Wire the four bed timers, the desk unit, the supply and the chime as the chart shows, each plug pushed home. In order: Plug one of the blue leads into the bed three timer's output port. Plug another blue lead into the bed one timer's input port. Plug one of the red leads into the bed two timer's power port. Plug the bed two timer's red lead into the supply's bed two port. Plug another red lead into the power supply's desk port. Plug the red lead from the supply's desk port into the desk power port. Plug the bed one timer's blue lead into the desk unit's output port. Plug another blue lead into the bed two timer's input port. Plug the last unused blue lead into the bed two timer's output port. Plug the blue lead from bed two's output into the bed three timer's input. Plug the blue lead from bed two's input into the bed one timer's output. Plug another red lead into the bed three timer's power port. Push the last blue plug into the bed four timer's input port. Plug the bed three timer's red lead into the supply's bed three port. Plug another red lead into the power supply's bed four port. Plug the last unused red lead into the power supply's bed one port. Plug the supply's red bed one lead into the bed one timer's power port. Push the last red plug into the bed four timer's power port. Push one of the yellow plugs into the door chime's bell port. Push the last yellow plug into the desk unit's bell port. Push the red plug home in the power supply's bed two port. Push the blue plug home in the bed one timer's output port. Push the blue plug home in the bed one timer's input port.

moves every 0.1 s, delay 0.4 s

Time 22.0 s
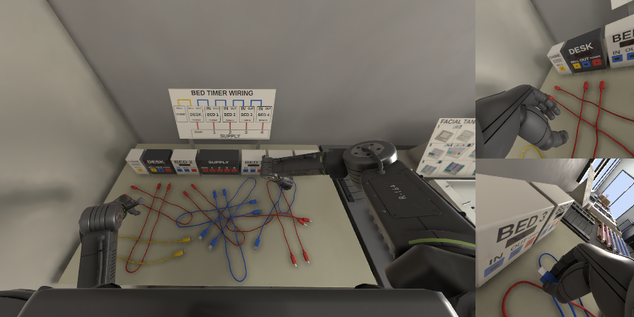C550 R550663350497599513600501509009t515529604i515552606m504551605r490544601l477546592e574572307 L403643311510599509570500428026t512480604i518441605m503441605r490440602l477439592e426622218 E500550

R500500500500500499500t500527487i501480492m500492497r500499500l500499500
R500500504501497497500
R499501510503493495500
R499502516504491494500
R499502520504491495500
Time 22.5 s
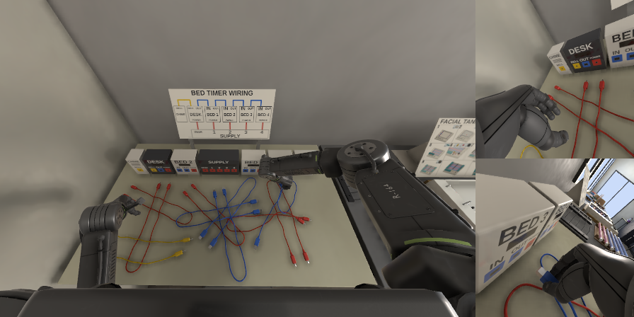C550 R550663351499599514600500507009t515529604i515552606m504551605r490544601l477546592e572572307 L403642311510599509570500428026t512480604i518441605m503441605r490440602l477439592e426622219 E500550

R500501520503493496500
R500500517
R500500513
R501500510501499499500
R500500507
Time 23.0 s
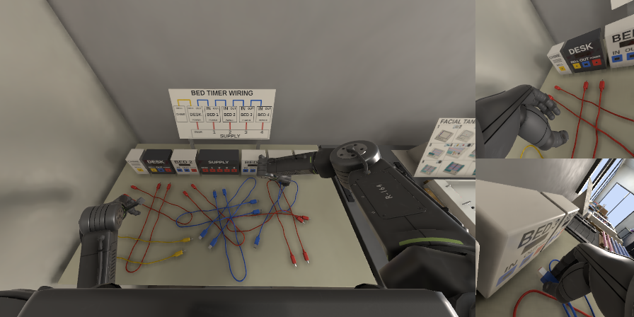C550 R550664356504598517599493515009t515529604i514552606m503550605r490543601l476545592e568574308 L403642311510599509570500428026t512480604i518441605m503441605r490440602l477439592e426622219 E500550

R500499506
hold
R501499502
hold
hold
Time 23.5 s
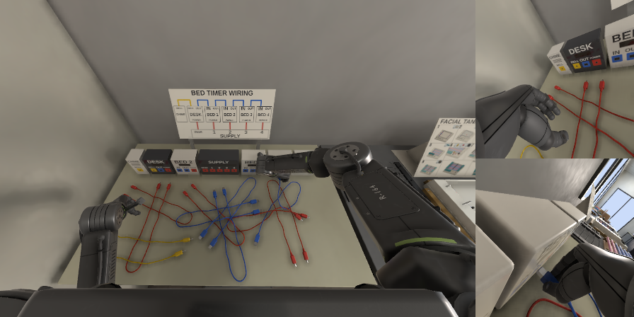C550 R550664361505598518598491518009t515529604i514552606m503550605r490543601l476545592e565575308 L403642311510599509570500428026t512480604i518441605m503441605r490440602l477439592e426622218 E500550

hold
R500499497
R500499495
R499498494
hold
R500498500
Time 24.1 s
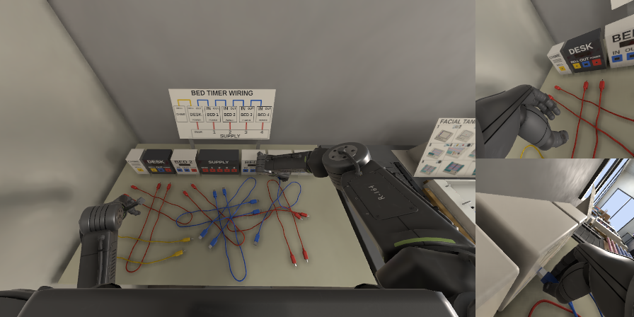C550 R550664362505598518598491518009t514529604i513552606m503550605r490543601l476545592e565575308 L403642311510599509570500428026t512480604i518441605m503441605r490440602l477439592e426622219 E500550

R500499503
R500499504
hold
hold
hold
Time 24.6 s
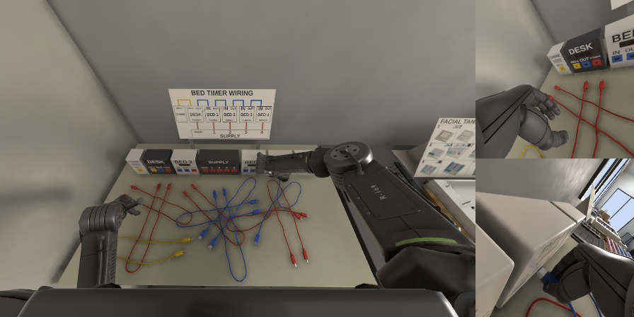C550 R550664361505598519598491518009t514529604i514552606m503550605r490543601l476545592e565575308 L403642311510599509570500428026t512480604i518441605m503441605r490440602l477439592e425622219 E500550

hold
R500500503t502534481i503475489m501489495r500498499
R501500506t502536479i503474488
R500499508i502474488
R500499509t504537478r501496499
R499499509
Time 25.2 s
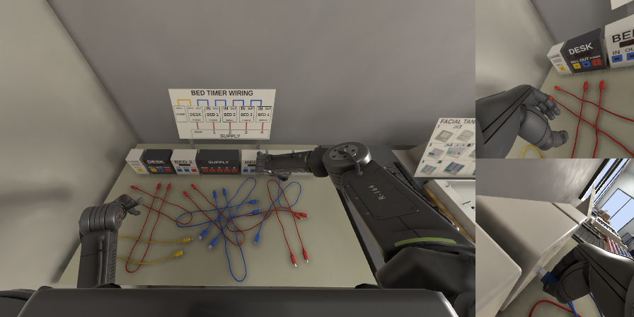C550 R550664362505598518598491518009t514529604i514552606m503550605r490543601l476545592e565575308 L403642311510599509570500428026t512480604i518441605m503441605r490440602l477439592e426622218 E500550

R499499509
Ri499474488m500488494l500499500
hold
hold
R500500504
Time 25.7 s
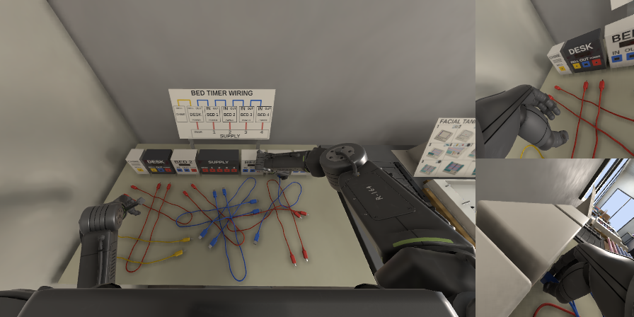C550 R550664365505598518598491518009t514529604i517552606m504550605r489543602l476545592e563576309 L403642311510599509570500428026t512480604i518441605m503441605r490440602l477439592e425622219 E500550

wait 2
L501500500
L506502495500501500500
L516505484500504500500
L527507472500507500500e510489461
L530506468500508500500e510486457
L523504475e507488467
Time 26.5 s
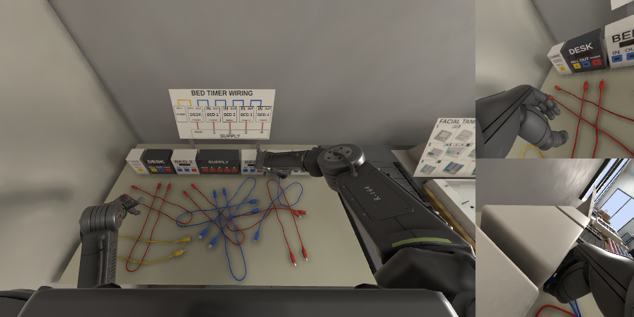C550 R550664366505598518598491518009t514529604i517552606m503550605r490543602l476544592e562577309 L403642312510599509570500428026t512480604i518441605m503441605r490440602l477439592e425622220 E500550

L513502486
hold
hold
hold
hold
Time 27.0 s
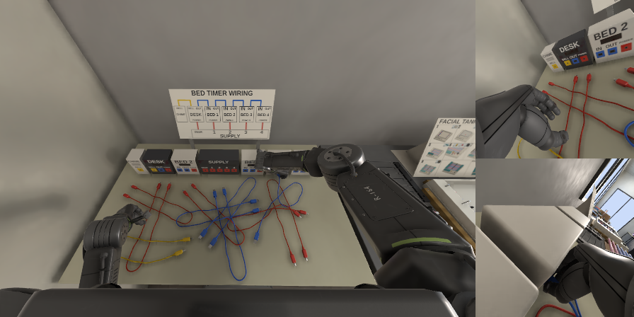C550 R550664366505598518598491518009t514529604i517552606m503550605r490543602l476544592e562577309 L411644303510599509564501423026t512480604i518441605m503441605r490440602l477439592e429619208 E500550

hold
hold
L501500502
L501500503
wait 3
Ri499476489r501496498
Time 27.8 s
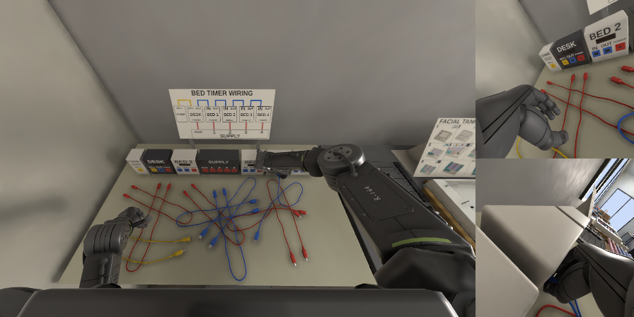C550 R550664366505598518598491518009t514529604i517552606m503550605r490543602l476544592e562577309 L412644301510599509564500423027t512480604i518441605m503441605r490440602l477439592e429618206 E500550

R500500501500499501500t504534482i499477490m501490496r500498499l500501500
R500500498t501517493i500490496m501498498r500507501l499506500e503495501
R500500498500499502500t499496500i500503499m500507500r499511500l500512500
Rt498490500i499507499m500509500r499515501l500512500
R500499499499500502500t498489500i500507499m500509500r500510500l500509500 L500500499
R500497498t498491500m500505500r500507500l501507500
R501494498499500502500t499497500i500505500m500501500
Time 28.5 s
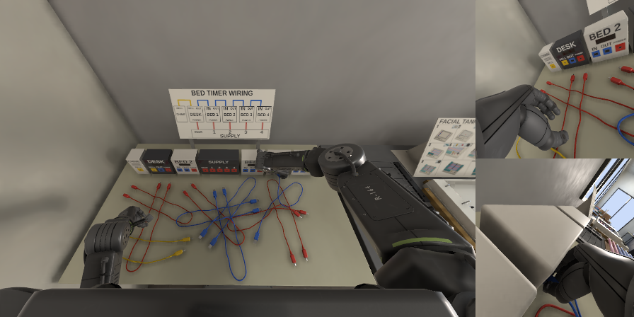C550 R550664366505598518598492518010t515529604i518552606m504550605r490544602l476546592e562576309 L412644302510599509564500423027t512480604i518441605m503441605r490440602l477439592e429619207 E500550

R501491498
R500486497499500502500i500502500
R497482495i501500500
R491477487499500501500i500498500e508480504
R483476477499499501500e504473506
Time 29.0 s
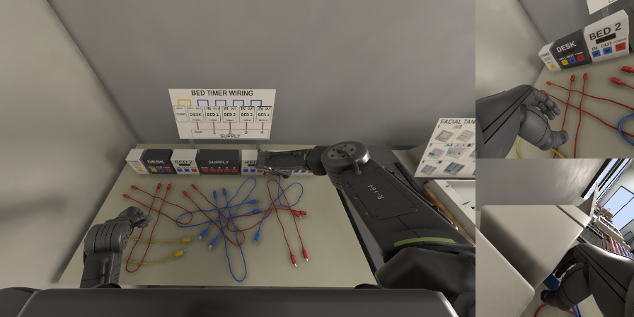C550 R550663365503598517598494518029t512518604i517560605m504560605r489559602l477560592e564575309 L413645301510599509564500423027t512480604i518441605m503441605r490440602l477439592e429618206 E500550

R473480464498498502500i500498500e499473507
R466488454e490475507
R462497449498497502500e482483507
R463503449498497501500e477489506
R470508458498497501500e479497504
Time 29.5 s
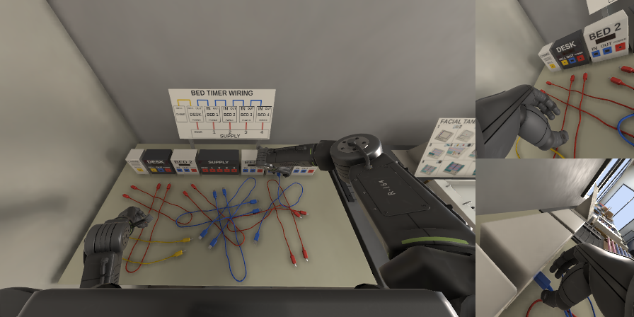C550 R547656362501599516598496519028t512519604i517560605m504559605r489560602l477561592e567569310 L412645301510599509564500423027t512480604i518441605m503441605r490440602l477439592e429618205 E500550

R478510469498498501500
R488509482
hold
R498502496
hold
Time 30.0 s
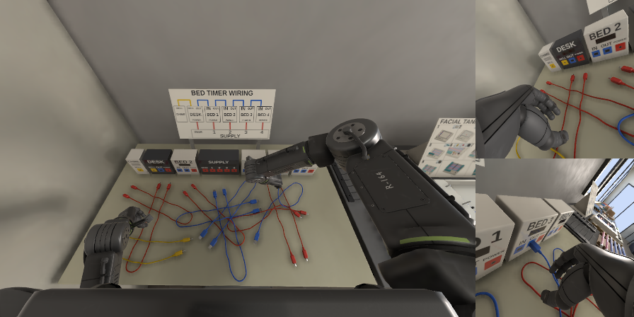C550 R533655344498599514597499522028t512519604i518559605m504559605r489560602l477561592e562562312 L413645301510599509564500423027t512480604i518441605m503441605r490440602l477439592e429618206 E500550

hold
hold
hold
B499506500
B498518500
B496531500
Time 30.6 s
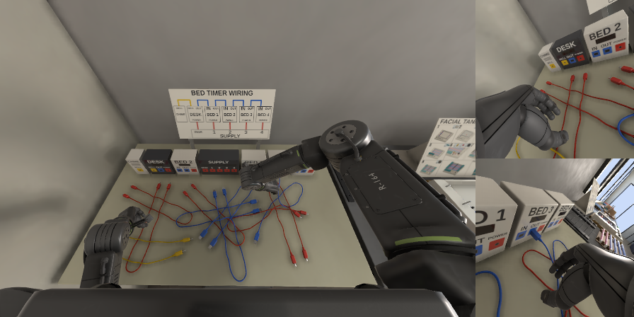C550 R530657340497599513597500523028t512519604i518559605m504559605r489560602l477561592e560563312 L413645301510599509564500423027t512480604i518441605m503441605r490440602l477439592e429618206 E500550

B494542500
B492551500
B492557500
B492560500
B492559500
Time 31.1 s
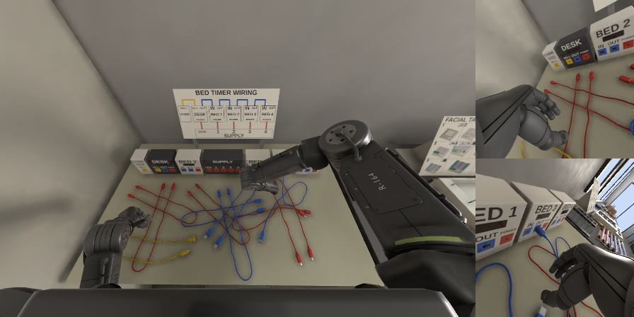C550 R529657340497599513597500523028t512519604i518559605m504559605r489560602l477561592e559563312 L411644301510599509564500423027t512480604i518441605m503441605r490440602l477439592e429618205 E500550

B492556500
B493551500
B494543500
B495533500
B497520500
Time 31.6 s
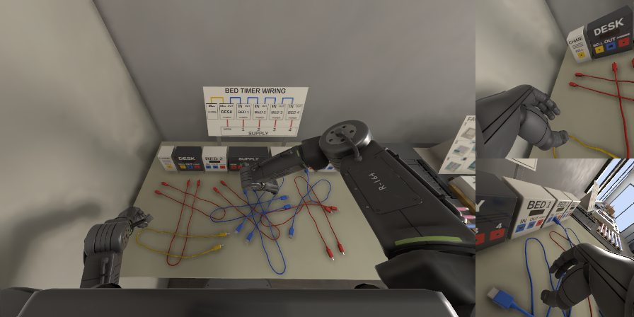C550 R530657340497599513597500523028t512519604i518559605m504559605r489560602l477561592e563563313 L413645301510599509564500423027t512480604i518441605m503441605r490440602l477439592e433618206 E500550

B499508500
hold
hold
hold
hold
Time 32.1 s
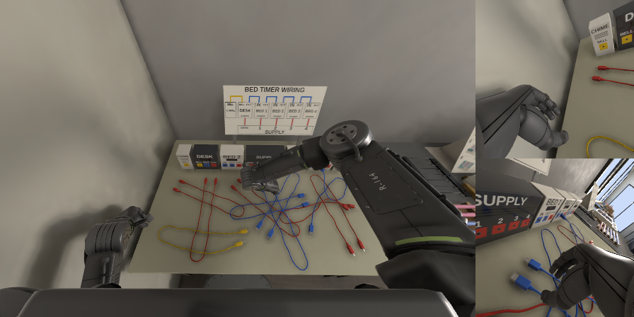C550 R531657340497599513597499523028t512519604i518559605m504559605r489560602l477561592e562563313 L414645302511599509564500423027t512480604i518441605m503441605r490440602l477439592e432618206 E500550

hold
hold
hold
hold
hold
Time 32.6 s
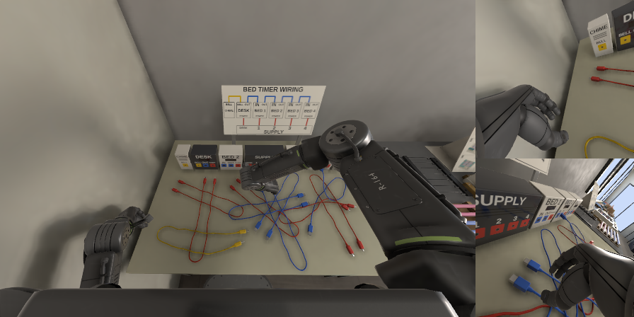C550 R530657340497599513597500523028t512519604i518559605m504559605r489560602l477561592e559563312 L412645301510599509564500423027t512480604i518441605m503441605r490440602l477439592e429618206 E500550

hold
R500500500
R499503504
R498507508
R497513512500499500500
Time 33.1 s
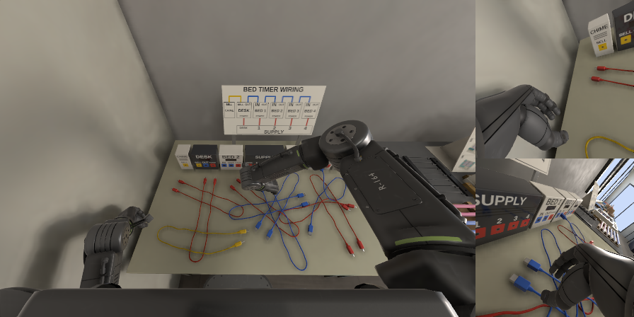C550 R530657340497599513597500523028t512519604i518559605m504559605r489560602l477561592e559563312 L412645301510599509564500423027t512480604i518441605m503441605r490440602l477439592e429618206 E500550

R497519513
R496522514
R496523513501499500500
R497523510
R498522507
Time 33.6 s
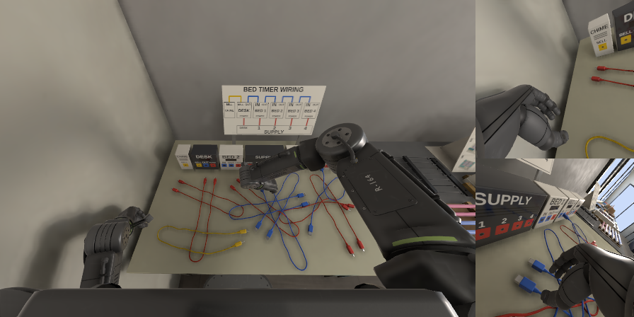C550 R529660343497599513597500524028t512519604i518559605m504559605r489560602l477561592e558565312 L412645301510599509564500423027t512480604i518441605m503441605r490440602l477439592e429618206 E500550

R499518504e495519494
R500513501e500516494
R501508499
hold
R501501499
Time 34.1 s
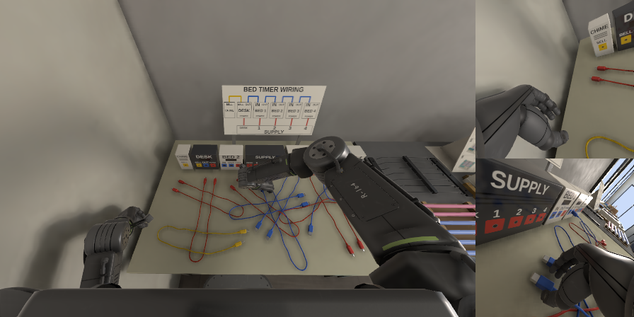C550 R528669347497599513597499525028t512519604i518559605m504559605r489560602l477561592e553573310 L413645301510599509564500423027t512480604i518441605m503441605r490440602l477439592e429618206 E500550

hold
hold
hold
Rt501502500i500498500m500498500r500497500l500498500
Rt501504500i500496500m500495500r500495500l500495500
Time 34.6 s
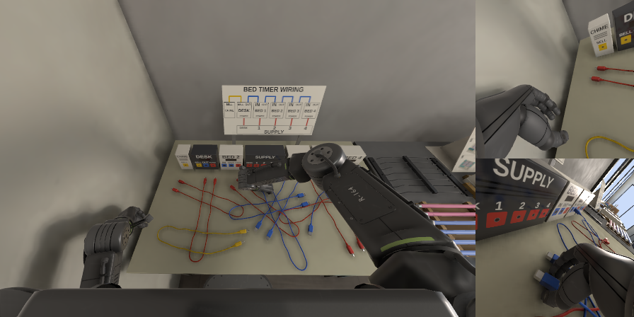C550 R528672348497599513597499525027t512519604i518559605m504559605r489560602l477561592e553577309 L412645301510599509564500423027t512480604i518441605m503441605r490440602l477439592e429618206 E500550

hold
Rt500504500i500496500m500495500r500495500l500495500
Rt500503500i500496500m500495500r500495500l500494500
Rt500503500i500496500m500495500r500495500l500494500
Rt500503500i500496500m500495500r500495500l500494500
Rt500503500i500496500m500495500r500495500l500494500
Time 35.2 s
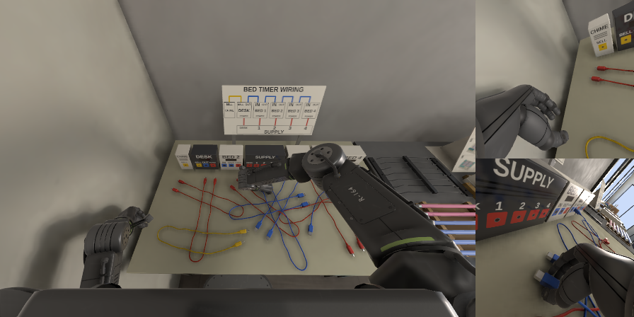C550 R528672348497599513597499525020t513522604i518556605m504555605r489555602l477557592e553577309 L413645301510599509564500423027t512480604i518441605m503441605r490440602l477439592e429618206 E500550

Rt500499500i500496500m500501500r500495500l500494500
Rt500501500i500499500m500499500l500497500
Rt501513496i500495498m500497498
Rt502524491i499491496m500493497
Rt503530487i499486494m500491496
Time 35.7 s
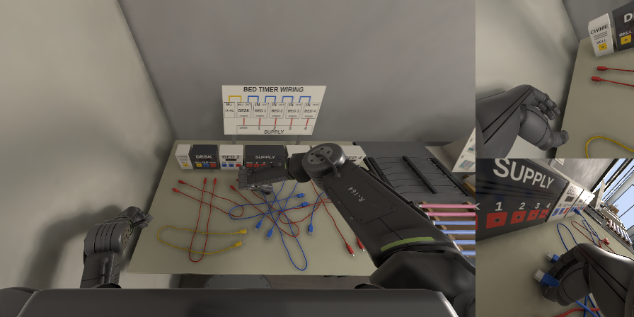C550 R528672348497599513597499525013t513524605i518551605m503550606r489548602l476548592e553577309 L413645301510599509564500423027t512480604i518441605m503441605r490440602l477439592e429618206 E500550

Rt503527488
Ri499484494m501490496r501499500
Ri499484493
Rt502525489m501489495
hold
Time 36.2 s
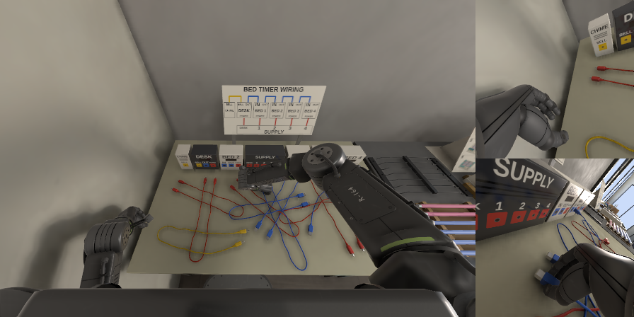C550 R528672348497599513597499525010t513527604i517551605m503550605r489545602l476546592e553577309 L413645301510599509564500423027t512480604i518441605m503441605r490440602l477439592e429618206 E500550

R501499499
R501493499
R502484500
R507472501500501500500
R515464504500503500500
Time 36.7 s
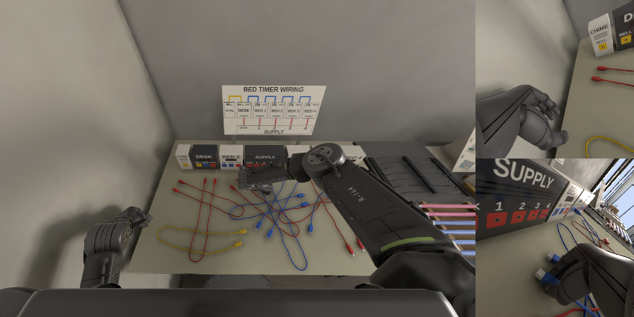C550 R528672348497599513597499525010t514528604i516551605m503550606r490545602l476546592e553577309 L413645301510599509564500423027t512480604i518441605m503441605r490440602l477439592e429618206 E500550

R529464508500507500500e527471505
R544469513500510500500t500525489i501483493m501490495e532474502
R558480516500511500500e536481498
R566490519500511500500e539489493
R568501518500509500500r500496498e534498492
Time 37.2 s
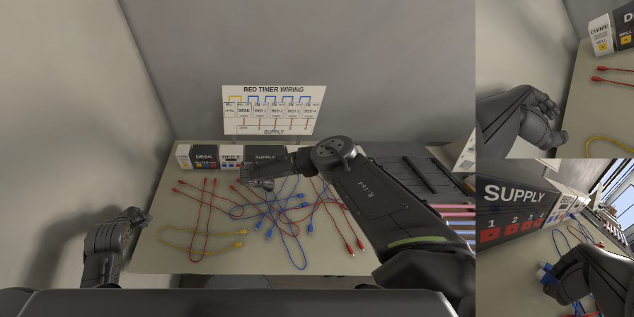C550 R530663349497599514597499523010t514528604i516551605m503549606r490545602l476546592e557572310 L413645301510599509564500423027t512480604i518441605m503441605r490440602l477439592e429618206 E500550

R564509517500507500500e526503492
R552514514e517508493
R537515510500503500500t503528488m501490496l500499500
R521511505
R511505502
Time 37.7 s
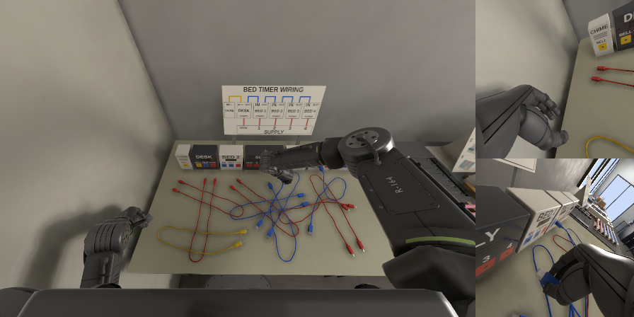C550 R553658355499599514600500510010t513528604i517551605m503550606r490544602l476546592e570565309 L412645301510599509564500423027t512480604i518441605m503441605r490440602l477439592e429618206 E500550

hold
hold
hold
hold
R499501504503496498500
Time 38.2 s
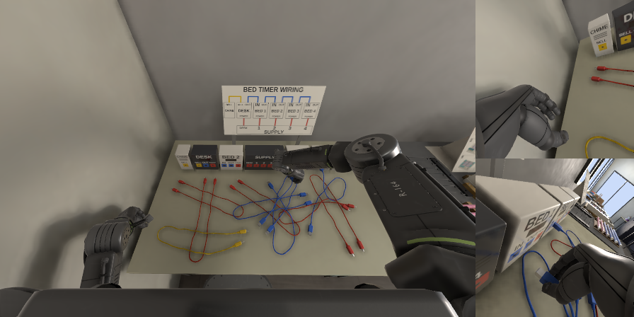C550 R565663358499599514600500506009t515528604i517551605m504549606r490542601l476545592e575568307 L412645301510599509564500423027t512480604i518441605m503441605r490440602l477439592e429618205 E500550

R499502510507493497500e498507499
R499503517509491496500e497512498
R499503520509492497500
R500502520507494498500
R500501517
R500499514e496510498
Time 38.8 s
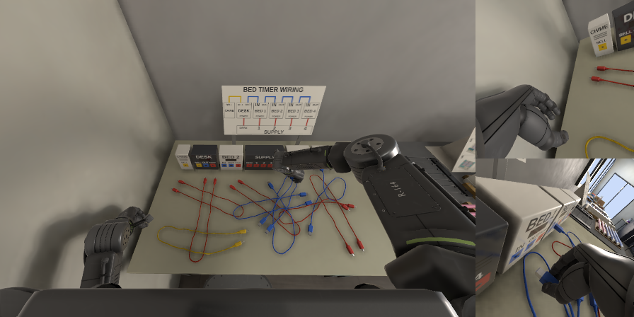C550 R565663360500599516600498509009t516528604i517551605m504549606r490542601l476545592e575569307 L412645301510599509564500423027t512480604i518441605m503441605r490440602l477439592e429618206 E500550

R500499510e497510498
R501500507
R501499506
hold
hold
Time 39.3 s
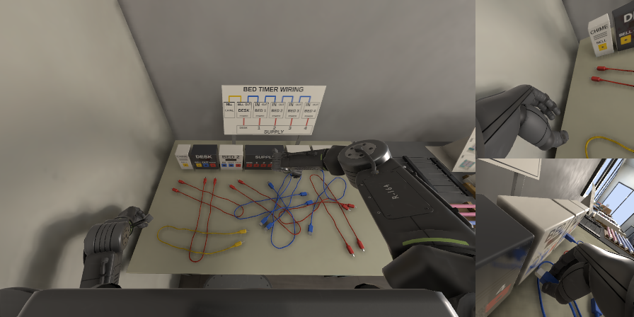C550 R565664368502597524598494516009t516528604i517551605m504549606r490542601l476545592e573573307 L412644301510599509564500423027t512480604i518441605m503441605r490440602l477439592e429618206 E500550

hold
hold
R500499503t502535481i500478491m500487494r501497499l501499500
R500499506t503537479i500477490
R500499508t503537478m500486493
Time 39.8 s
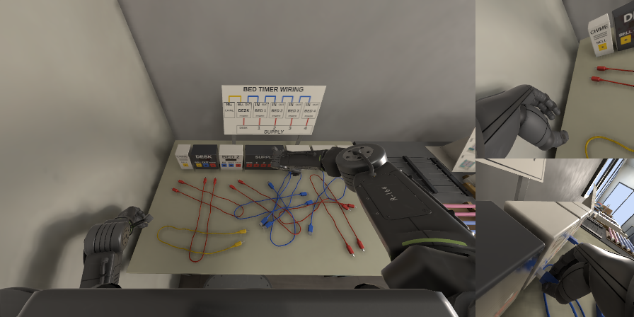C550 R565664370502597524598494516009t516528604i517551605m504549606r490542601l476545592e572575306 L412645301510599509564500423027t512480604i518441605m503441605r490440602l477439592e429618206 E500550

R500499509t503538478i501476489l500499500
R500499509
R500499509
hold
hold
hold
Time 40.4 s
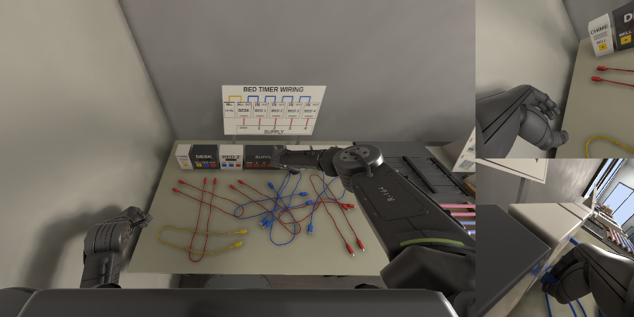C550 R565664372502597524598494516009t515528604i516551606m504548606r490541601l477544592e570576307 L413645301510599509564500423027t512480604i518441605m503441605r490440602l477439592e429618206 E500550

hold
R500500501t504538479i500477490m500487494l500499500
R500499498499500500500t502530486i501483493m500491496r500502500l499503500
Rt499509497i501497498m499502499r499510501l499509500
Rt498493500i500507499m499509499r499514501l500516500
R500499499499499501500t497491500i500508499m499509499r499515500l501514500
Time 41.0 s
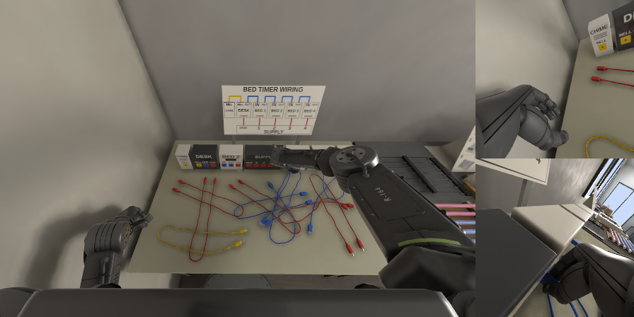C550 R565664374502597524598494516009t514528604i516550606m504548606r490542601l477543592e569577308 L412644302510599509564500423027t512480604i518441605m503441605r490440602l477439592e429619207 E500550

R500498498498499501500t498490500i499508499m500509499r500509500
R500494498t499494500m500504500r500505500l501505499
R500490498498500501500t500499500i499504500
R501484497i500500501
R502478494498499501500
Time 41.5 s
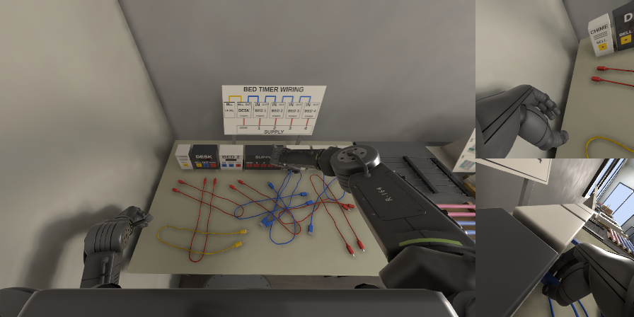C550 R565664373501597523598495516019t513524604i518556605m503555605r489555602l476557592e570576307 L412645301510599509564500423027t512480604i518441605m503441605r490440602l477439592e429618206 E500550

R507469484498496500500i501498500
R513460472498492500500e545460492
R520455455498488500500i500499500e561453481
R526456442498485501500e569453469
R530467433498483501500e568463460
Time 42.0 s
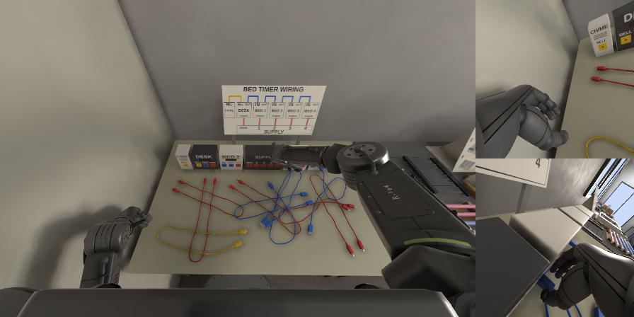C550 R565660372500598521598496517028t513519604i517561605m503559605r489559602l477561591e573573307 L412645301510599509564500423027t512480604i518441605m503441605r490440602l477439592e429618205 E500550

R531479429498482501500
R531490427497481501500e562490442
R530496427497481501500e560501432
R530499427497480501500e557511419
R530499428498481500500e551513410
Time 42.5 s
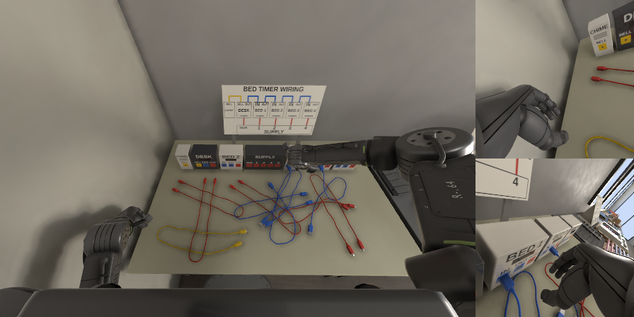C550 R573644356497598519595497532027t513519604i518559605m503559605r489559602l477562591e595557299 L412644301510599509564500423027t512480604i518441605m503441605r490440602l477439592e429618205 E500550

R529499431498481500500e540511408
R528498437498483499500e530503413
R522498450499486499500
R516498464499490499500
R508499479
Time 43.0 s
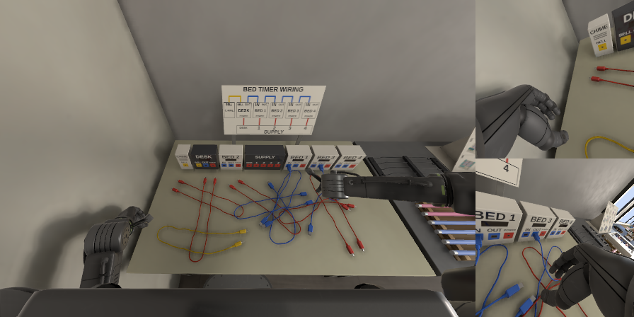C550 R584642328492599514583499556027t513519604i517559605m503559605r489559602l477562591e618556272 L412645301510599509564500423027t512480604i518441605m503441605r490440602l477439592e429618206 E500550

hold
R501500496
hold
hold
hold
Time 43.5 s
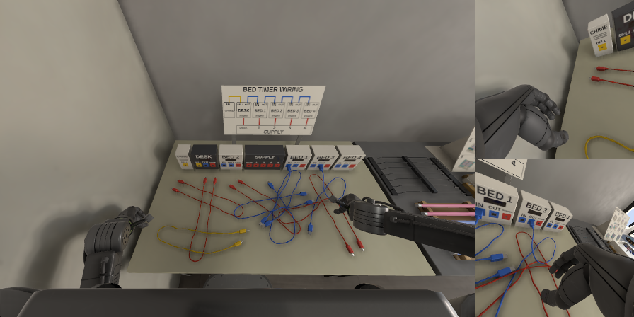C550 R592642310491599511572499570027t513519604i517559605m503559605r489559602l477562591e625556247 L412644302510599509564500423027t512480604i518441605m503441605r490440602l477439592e429619207 E500550

hold
B500495500
B500487500
B500477500
B499468500
B499460500
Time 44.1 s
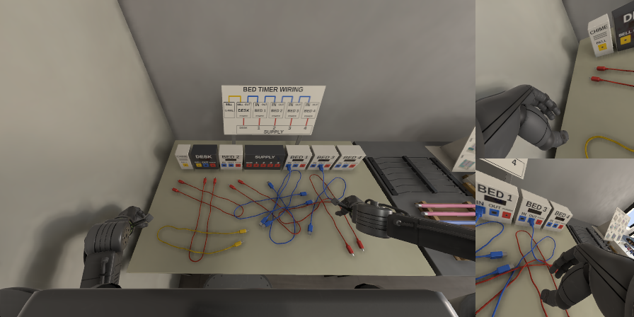C550 R593642309490599510571500570027t513519604i517559605m503559605r489559602l477562591e626556245 L412644302510599509564500423027t512480604i518441605m503441605r490440602l477439592e429619206 E500550

B499453500
B500447500
B500442500
B499438500
B499436500
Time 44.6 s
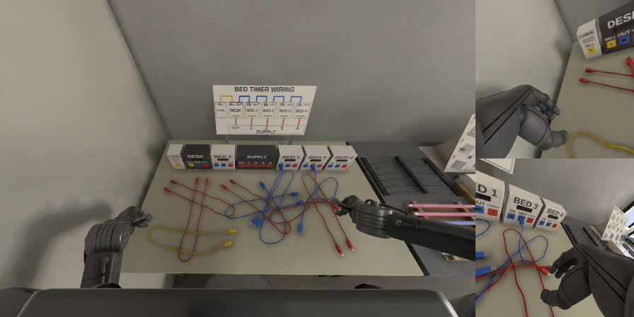C550 R593642309491599510571500570027t513519604i517559605m503559605r489559602l477562591e627556245 L413645302510599509564500423027t512480604i518441605m503441605r490440602l477439592e430619206 E500550

B499435500
B499436499
B499438499
B500442500
B500447500
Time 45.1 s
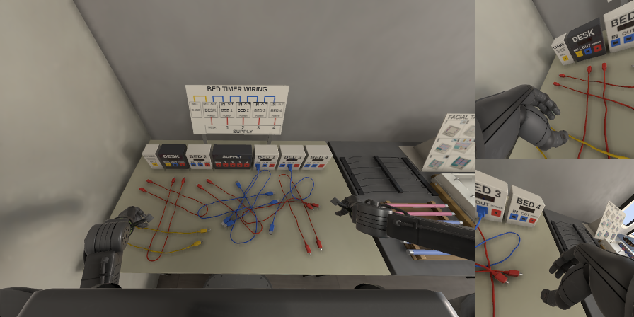C550 R593642309491599510571500570027t513519604i517559605m503559605r489559602l477562591e626556245 L412645302510599509564500423027t512480604i518441605m503441605r490440602l477439592e429618206 E500550

B499453500
B499460500
B499469500
B500478500
B500487500
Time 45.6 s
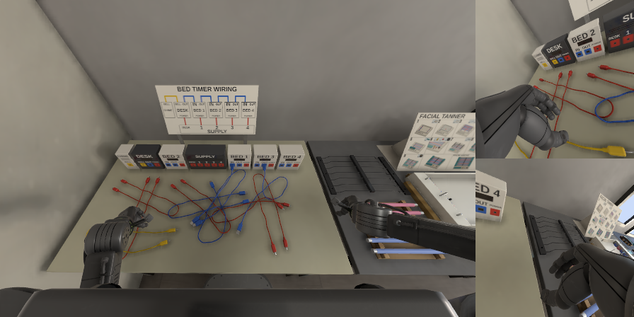C550 R592642309490599510571500570027t513519604i517559605m503559605r489559602l477562591e625556245 L412644302510599509564500423027t512480604i518441605m503441605r490440602l477439592e428618206 E500550

hold
hold
hold
hold
hold
